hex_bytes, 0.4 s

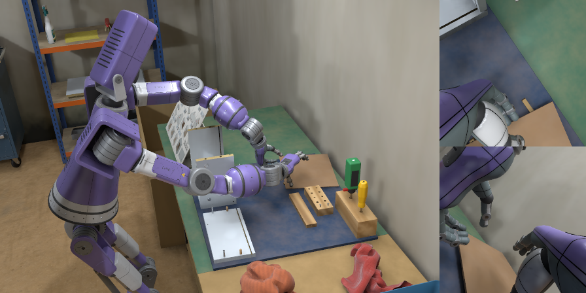R 238 1088 1703, 44 78 44, 42 -61 67, 96, tips 15 -12 123, 21 106 124, 4 106 125, -12 107 121. L 172 1077 1792, 83 48 28, 51 -86 -6, 24, tips 15 -28 125, 21 -66 125, 4 -67 125, -12 -67 121. Base. Camera 1999, -3 49 87, 100 6 0

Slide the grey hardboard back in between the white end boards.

80E7BC8638008008000138008008008008008008008008008008008007CF74486C7ED8237FBBF6800800800800800800800800800800800800800800800
